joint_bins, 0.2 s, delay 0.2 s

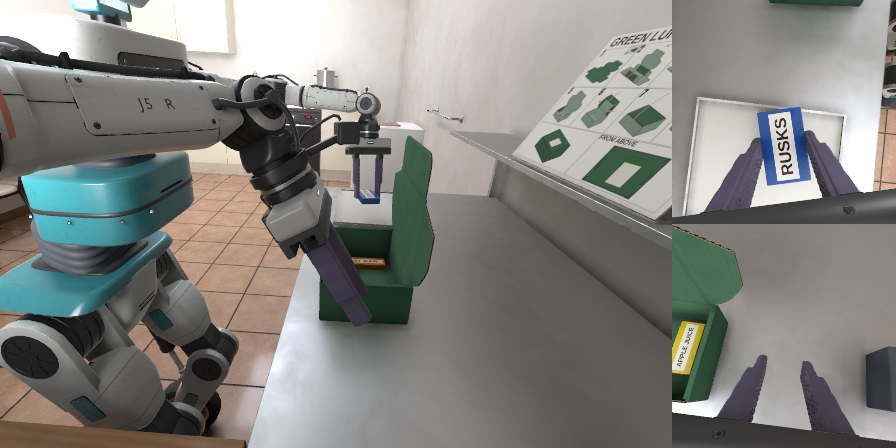R joints 91 63 -93 124 62 -73 64, 503 -255 140, 50 1 -86, 2 -100 0, 44. L joints 86 56 -89 74 98 -80 -59, 544 361 90, 6 -20 -98, -97 -24 -1, 54. Torso joints 330. Camera 479 -612 398, -2 92 -39, 100 5 5

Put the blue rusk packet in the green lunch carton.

128 128 128 128 128 128 128 88 131 127 128 142 121 130 173 91 128
